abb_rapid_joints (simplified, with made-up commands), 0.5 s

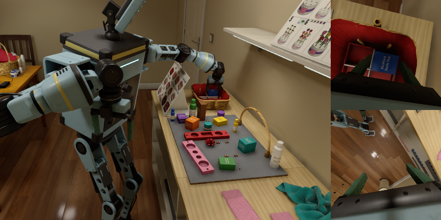R joints 97 82 -62 132 -75 107 -47, 298 -364 1140, 0 0 -100, 99 17 0, 110. L joints 92 71 -117 39 90 -66 -82, 317 822 898, -23 35 -91, 84 54 0, 79. Torso joints 499. Base. Camera 746 -923 1576, -38 81 -44, 90 44 3
T_ROB_R: MoveAbsJ [97.3,81.5,-62.0,131.8,-74.7,107.4,-47.1], v10, fine, tool0;
T_ROB_R: g_MoveTo 110.0;
T_ROB_L: MoveAbsJ [92.0,70.7,-116.6,39.5,90.2,-66.0,-82.2], v10, fine, tool0;
T_ROB_L: g_MoveTo 79.0;
Set_torso [498.5];
Set_base [0.0,0.0,0.0];

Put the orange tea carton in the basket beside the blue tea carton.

T_ROB_R: MoveAbsJ [97.2,81.5,-62.1,131.8,-74.7,107.4,-47.1], v10, fine, tool0;
T_ROB_L: MoveAbsJ [105.5,78.4,-113.7,57.4,78.0,-79.9,-71.1], v150, fine, tool0;
T_ROB_L: g_MoveTo 96.0;
Set_base [0.1,-0.1,0.0];
